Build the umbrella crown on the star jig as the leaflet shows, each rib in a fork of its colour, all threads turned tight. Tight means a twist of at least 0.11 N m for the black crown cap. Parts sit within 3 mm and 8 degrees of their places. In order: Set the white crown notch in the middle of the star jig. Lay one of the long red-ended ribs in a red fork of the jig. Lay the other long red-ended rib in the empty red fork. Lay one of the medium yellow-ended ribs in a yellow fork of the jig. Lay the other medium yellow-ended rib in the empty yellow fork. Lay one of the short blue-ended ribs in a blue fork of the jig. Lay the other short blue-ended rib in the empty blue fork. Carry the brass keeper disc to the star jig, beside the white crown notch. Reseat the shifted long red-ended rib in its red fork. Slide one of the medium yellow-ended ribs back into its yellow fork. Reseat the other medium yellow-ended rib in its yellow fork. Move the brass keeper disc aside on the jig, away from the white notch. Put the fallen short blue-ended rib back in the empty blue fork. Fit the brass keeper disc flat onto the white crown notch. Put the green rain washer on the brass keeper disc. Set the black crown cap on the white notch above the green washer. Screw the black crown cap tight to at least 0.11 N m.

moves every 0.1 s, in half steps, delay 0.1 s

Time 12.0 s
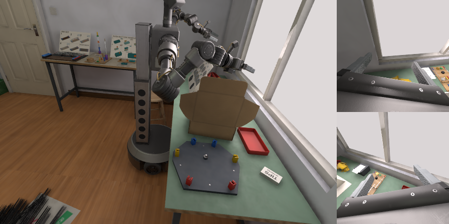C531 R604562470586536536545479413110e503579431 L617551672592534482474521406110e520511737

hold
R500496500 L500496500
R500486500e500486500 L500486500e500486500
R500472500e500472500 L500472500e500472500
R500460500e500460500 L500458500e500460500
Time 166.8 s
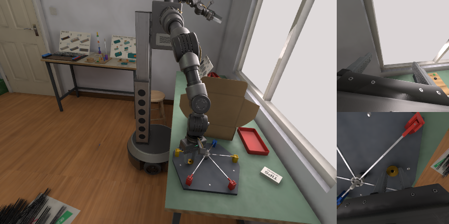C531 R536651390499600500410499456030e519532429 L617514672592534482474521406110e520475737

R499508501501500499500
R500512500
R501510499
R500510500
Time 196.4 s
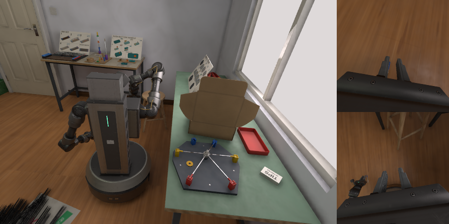C531 R433705626498591542600500505030e487613605 L329832618499581559600500501020e306758517

L496540490e517508498
L496540490e514508501
L499540493e513506505
L500536497e512506508
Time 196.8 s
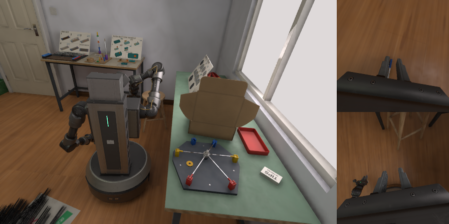C531 R433705626498591542600500505030e487613605 L329841616499581559600500501020e309760518

L500524500e510504508
L500516500e507504505
L500508500
hold
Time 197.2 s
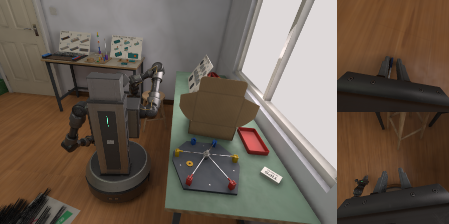C531 R433705626498591542600500505030e487613605 L328845616499581559600500501020e311761519

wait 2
L500504500
L500508500501502499500
L500510500
L500508500500500500500
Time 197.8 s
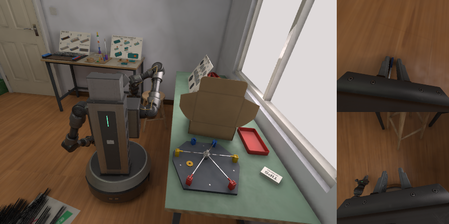C531 R433705626498591542600500505030e487613605 L328846616500581559600500500020e311761519

L500506500
L500506500
L500500500
hold
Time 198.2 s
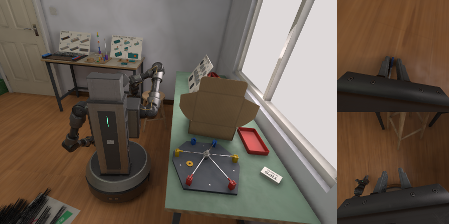C531 R433705626498591542600500505030e487613605 L328846616500581559600500501020e312761520

hold
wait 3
L500500500500500500480
hold
hold
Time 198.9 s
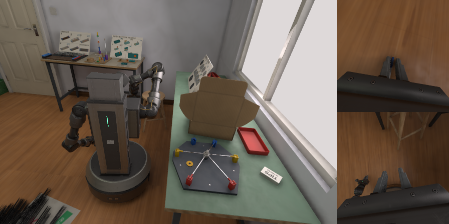C531 R433705626498591542600500505030e487613605 L328846616500581559600500501006e311761520

hold
hold
L500498500
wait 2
L500498500
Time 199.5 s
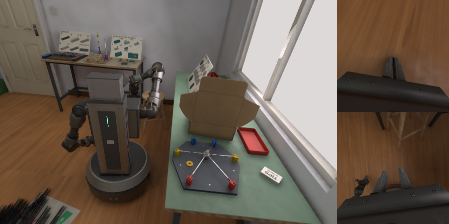C531 R433705626498591542600500505030e487613605 L328846616500581559600500501005e311761520

L500488500
L500472500
L500452500
L501434501500500497500
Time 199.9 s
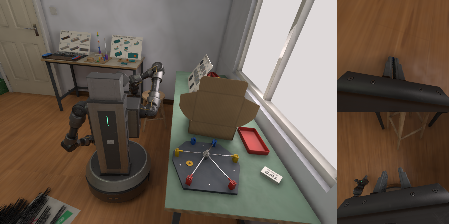C531 R433705626498591542600500505030e487613605 L329841616500581559600500501005e309760518

L508416503500498492500
L517402506501498483500e470482484
L528394510501496475500e472484493
L535386512500496467500e469482504
